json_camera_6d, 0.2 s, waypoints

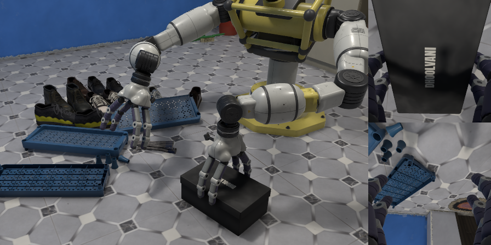R -268 55 1587, -32 94 13, 70 33 -63, 200, tips 29 -113 235, 29 113 234, -29 112 235, -29 -113 235. L 166 250 1471, 0 89 46, 71 -33 62, 195, tips 29 111 235, 29 -109 235, -29 -109 235, -29 111 235. Camera 1022, 0 -88 -47
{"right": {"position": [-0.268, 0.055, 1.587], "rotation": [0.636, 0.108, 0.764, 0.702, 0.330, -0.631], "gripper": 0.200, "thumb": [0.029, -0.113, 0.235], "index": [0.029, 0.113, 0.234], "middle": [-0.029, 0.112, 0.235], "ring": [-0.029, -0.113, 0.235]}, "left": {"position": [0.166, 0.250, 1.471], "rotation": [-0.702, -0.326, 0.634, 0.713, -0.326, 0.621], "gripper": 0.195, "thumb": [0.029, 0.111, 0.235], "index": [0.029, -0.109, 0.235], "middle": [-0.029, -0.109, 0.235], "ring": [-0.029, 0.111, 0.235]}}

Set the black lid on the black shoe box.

{"right": {"position": [-0.268, 0.055, 1.587], "rotation": [0.636, 0.109, 0.764, 0.701, 0.330, -0.632], "gripper": 0.200, "thumb": [0.029, -0.113, 0.235], "index": [0.029, 0.113, 0.235], "middle": [-0.029, 0.112, 0.235], "ring": [-0.029, -0.113, 0.235]}, "left": {"position": [0.166, 0.249, 1.470], "rotation": [-0.702, -0.326, 0.634, 0.713, -0.325, 0.622], "gripper": 0.181, "thumb": [0.029, 0.108, 0.236], "index": [0.029, -0.105, 0.237], "middle": [-0.029, -0.105, 0.237], "ring": [-0.029, 0.106, 0.237]}}
